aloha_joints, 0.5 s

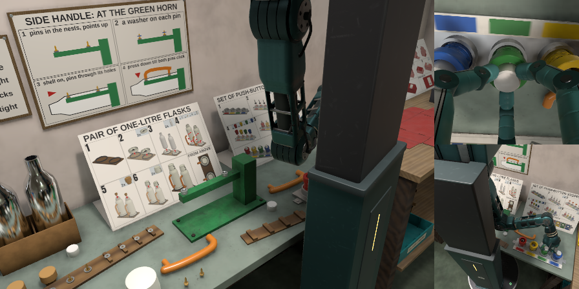R joints 86 7 107 -26 -82 -142, 61 -386 829, 0 -1 -100, 61 80 -1, 24, tips 0 -19 152, 17 10 151, -19 11 151. Torso joints 684. Base. Camera -327 627 1391, 63 -64 -44, -73 -68 -5
[1.496, 0.125, 1.866, -0.448, -1.438, -2.485, 0.16, 0.000, -0.019, 0.152, 0.017, 0.010, 0.151, -0.019, 0.011, 0.151, 0.684, 0.000, 0.000, 0.000]

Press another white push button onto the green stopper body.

[1.498, 0.129, 1.890, -0.445, -1.468, -2.500, 0.06, 0.000, -0.002, 0.143, -0.005, -0.002, 0.139, 0.003, -0.002, 0.138, 0.684, 0.000, 0.000, 0.000]
